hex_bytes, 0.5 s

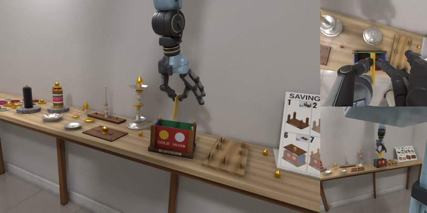R 78 140 785, 21 92 33, 95 -11 -31, 0, tips 0 -12 175, 30 94 176, 0 10 178, -30 95 176. Base. Camera 363, 1 23 97, 100 -6 0

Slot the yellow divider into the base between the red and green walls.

7997B39247A27E17D6FFF800800800800800800800800800800800800800800800
